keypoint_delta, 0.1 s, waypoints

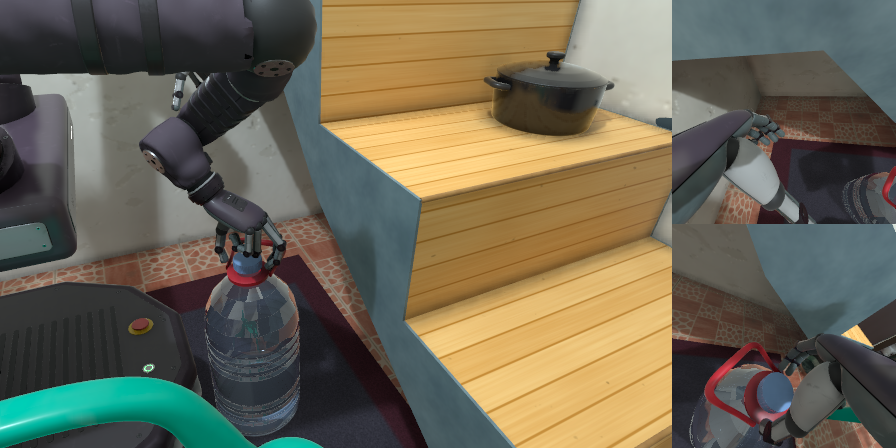R -152 514 716, 0 100 1, 100 0 -9, 72, tips 15 -2 140, 23 85 140, 7 85 140, -9 32 69, -22 32 62. L -289 313 1009, 20 90 -39, -58 -21 -79, 114, tips 15 24 137, 21 -109 141, 4 -109 141, -13 -110 136, -28 -111 118. Camera 501, 2 52 86, 100 -3 0

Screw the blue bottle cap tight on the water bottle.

R499498501506501446495501551t500499500i500500500m500500500r500500500l500500500 L501500499498501502499500502
